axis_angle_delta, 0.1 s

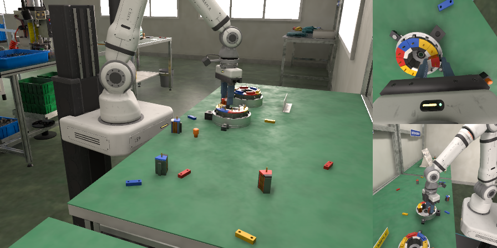R 375 224 68, 0 0 -100, -82 57 0, 33. Base. Camera 848 -796 389, -50 79 -35, 84 54 1

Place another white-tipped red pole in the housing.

position: 0.0 0.0 -0.5; rotation: 0.54 -0.78 -0.33 0.1; gripper: 0.0
base: 0.0 0.0 0.0
